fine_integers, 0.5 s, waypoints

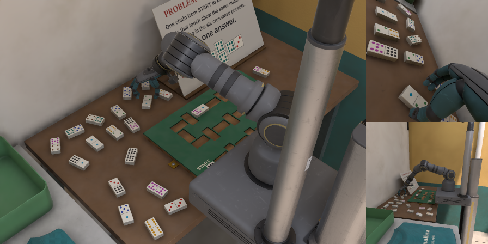R 575 -28 37, 0 0 -100, 77 63 0, 46, tips 13 11 104, 17 69 105, 3 69 105. Base. Camera -298 670 1017, 51 -50 -70, -70 -71 0
57517,-2827,3731,-13434,-28385,-36,4560,1288,1055,10421,1748,6862,10529,290,6888,10544,0,0,0

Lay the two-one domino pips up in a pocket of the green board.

57622,-2893,1503,-13451,-28388,-52,2933,1294,1511,10428,1745,6181,10535,361,6285,10550,120,20,-8
